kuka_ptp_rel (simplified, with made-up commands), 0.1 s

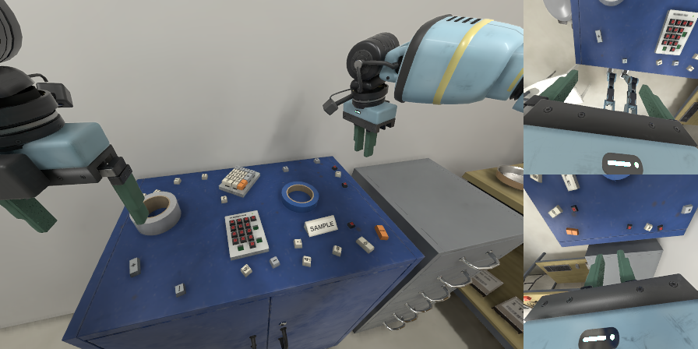R joints 144 32 -117 69 -74 98 -71, 599 -315 178, -4 -23 -97, 98 19 -8, 24. L joints 151 47 -95 118 121 -97 72, 385 196 231, 0 0 -100, 0 -100 0, 110. Torso joints 413. Base. Camera 196 -9 433, 78 -8 -62, -11 -99 0

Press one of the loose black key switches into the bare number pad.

R: PTP_REL {A1 -3.28, A2 -1.49, A3 -0.90, A4 -4.00, A5 -0.98, A6 -2.14, A7 2.72}
